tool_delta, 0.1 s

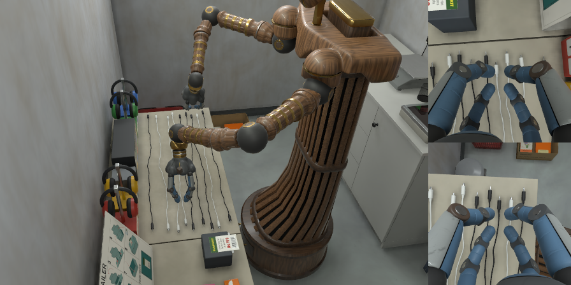R -117 1248 1884, -11 85 51, 81 37 -45, 31, tips 0 -25 179, 25 0 179, 0 25 179, -25 0 179. L -131 1245 1144, 5 85 -52, -66 -36 -66, 31, tips 0 25 179, 25 0 179, 0 -25 179, -25 0 179. Base. Camera 1381, 0 63 77, 100 -1 0

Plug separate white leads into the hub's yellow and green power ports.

R510510547497500504500t500500500i500500500m500500500r500500500 L496511550502500496500t500500500i500500500m500500500r500500500 B500500500
